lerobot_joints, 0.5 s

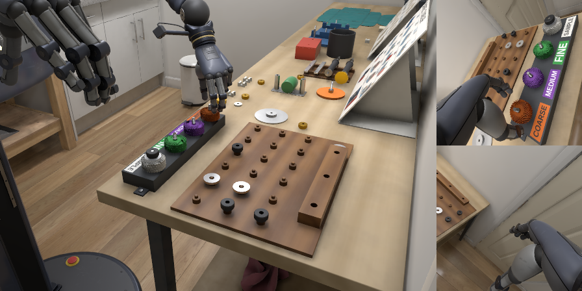R joints 97 70 -61 127 -97 96 -126, 440 -278 331, 0 0 -100, 100 0 0, 96, tips 15 -12 123, 21 106 124, 4 106 125, -13 107 122, -28 104 102. L joints 92 76 -109 123 79 -39 -1, 445 248 81, 4 4 -100, -64 77 0, 64, tips 15 -7 125, 24 -86 126, 7 -86 126, -10 -41 62, -22 -40 55. Torso joints 716. Base. Camera 703 -587 472, -24 83 -51, 96 27 -1
{"right_j1.pos": 97.2, "right_j2.pos": 70.2, "right_j3.pos": -60.9, "right_j4.pos": 126.9, "right_j5.pos": -97.3, "right_j6.pos": 96.4, "right_j7.pos": -126.2, "right_grip.pos": 100, "right_thumb_x.pos": 14.9, "right_thumb_y.pos": -12.0, "right_thumb_z.pos": 123.1, "right_index_x.pos": 21.1, "right_index_y.pos": 105.6, "right_index_z.pos": 124.2, "right_middle_x.pos": 3.9, "right_middle_y.pos": 106.3, "right_middle_z.pos": 125.3, "right_ring_x.pos": -12.5, "right_ring_y.pos": 106.7, "right_ring_z.pos": 121.6, "right_little_x.pos": -28.1, "right_little_y.pos": 104.4, "right_little_z.pos": 102.2, "left_j1.pos": 92.5, "left_j2.pos": 76.2, "left_j3.pos": -108.7, "left_j4.pos": 123.5, "left_j5.pos": 79.2, "left_j6.pos": -39.3, "left_j7.pos": -1.5, "left_grip.pos": 67, "left_thumb_x.pos": 14.9, "left_thumb_y.pos": -6.7, "left_thumb_z.pos": 124.7, "left_index_x.pos": 23.8, "left_index_y.pos": -85.9, "left_index_z.pos": 125.7, "left_middle_x.pos": 6.7, "left_middle_y.pos": -86.1, "left_middle_z.pos": 125.5, "left_ring_x.pos": -9.9, "left_ring_y.pos": -40.8, "left_ring_z.pos": 61.6, "left_little_x.pos": -21.7, "left_little_y.pos": -39.6, "left_little_z.pos": 55.3, "t1.pos": 715.8, "forward.pos": 0.0, "left.pos": 0.0, "turn_left.pos": 0.0}

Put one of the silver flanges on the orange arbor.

{"right_j1.pos": 97.2, "right_j2.pos": 70.2, "right_j3.pos": -60.9, "right_j4.pos": 126.9, "right_j5.pos": -97.3, "right_j6.pos": 96.4, "right_j7.pos": -126.2, "right_grip.pos": 100, "right_thumb_x.pos": 14.9, "right_thumb_y.pos": -12.0, "right_thumb_z.pos": 123.1, "right_index_x.pos": 21.1, "right_index_y.pos": 105.6, "right_index_z.pos": 124.3, "right_middle_x.pos": 3.9, "right_middle_y.pos": 106.3, "right_middle_z.pos": 125.3, "right_ring_x.pos": -12.6, "right_ring_y.pos": 106.7, "right_ring_z.pos": 121.6, "right_little_x.pos": -28.2, "right_little_y.pos": 104.3, "right_little_z.pos": 102.2, "left_j1.pos": 94.2, "left_j2.pos": 76.9, "left_j3.pos": -106.9, "left_j4.pos": 124.3, "left_j5.pos": 81.8, "left_j6.pos": -42.1, "left_j7.pos": -2.2, "left_grip.pos": 67, "left_thumb_x.pos": 14.9, "left_thumb_y.pos": -7.1, "left_thumb_z.pos": 124.7, "left_index_x.pos": 23.8, "left_index_y.pos": -86.3, "left_index_z.pos": 125.6, "left_middle_x.pos": 6.7, "left_middle_y.pos": -86.5, "left_middle_z.pos": 125.6, "left_ring_x.pos": -9.9, "left_ring_y.pos": -39.7, "left_ring_z.pos": 66.0, "left_little_x.pos": -21.0, "left_little_y.pos": -39.7, "left_little_z.pos": 58.7, "t1.pos": 715.8, "forward.pos": 0.0, "left.pos": 0.0, "turn_left.pos": 0.0}
